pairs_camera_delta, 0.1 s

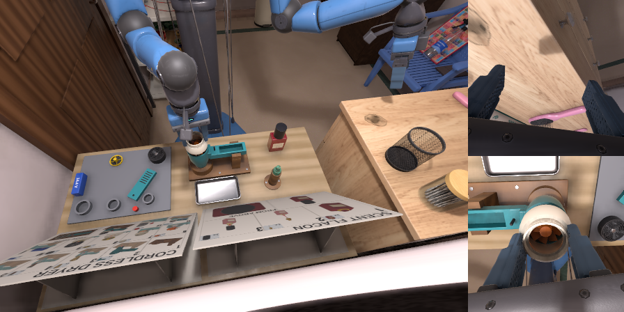R -114 -53 603, -1 52 86, -95 25 -17, 51. L 509 -251 639, 37 64 68, 53 -74 41, 94. Base. Camera 1461, 1 -51 -86

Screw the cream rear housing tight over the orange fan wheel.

R: position x=+0 y=+2 z=+3 grip=-10 | L: position x=+0 y=+0 z=+0 | base forward=+0 left=+0 turn_left=+0.0
